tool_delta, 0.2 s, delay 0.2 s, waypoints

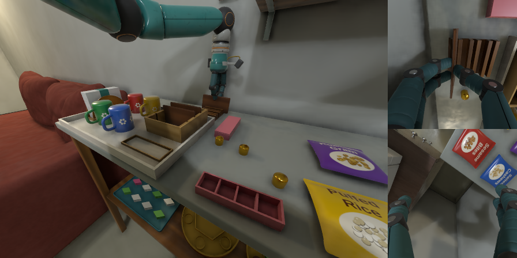R 425 -27 -48, 0 100 -1, -12 1 99, 126, tips 0 -75 146, 12 74 147, -12 74 147. L 89 126 520, -2 100 -2, -53 -3 -84, 0, tips 0 9 145, 12 -7 147, -12 -7 146. Base. Head 44 28. Camera 194, 0 47 88, 100 0 0

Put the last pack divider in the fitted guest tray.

R500499500t500500500i500500500m500500500 L501512470t500485493i500512494m500509496 B500500500 E500500
